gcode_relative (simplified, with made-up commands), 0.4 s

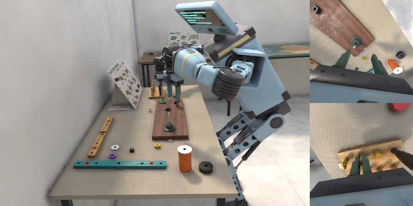R 505 -298 40, 0 0 -100, 0 100 0, 8. L 414 333 212, 0 1 -100, -50 86 0, 62. Base. Camera 420 1377 617, 8 -92 -38, -100 -5 -7

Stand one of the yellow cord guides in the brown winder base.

T1 G91 G1 X-0.7 Y0.7 Z11.1 A0.0 B0.0 C0.0 S0.0
